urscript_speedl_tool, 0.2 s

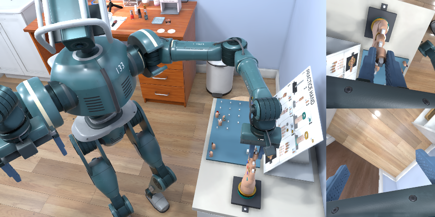R -366 546 389, 0 100 0, 81 0 59, 110. L 226 756 522, 0 100 0, -97 0 25, 16. Base. Camera 1036, -7 70 71, 99 10 0

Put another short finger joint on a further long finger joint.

speedl(in_tool([0.000, 0.000, 0.000, 0.00, 0.00, 0.00]), a=5) # right
rq_move(0) # right
speedl(in_tool([0.003, -0.003, 0.017, 0.00, 0.00, 0.00]), a=5) # left
rq_move(231) # left
set_base([0.000, 0.000, 0.00])
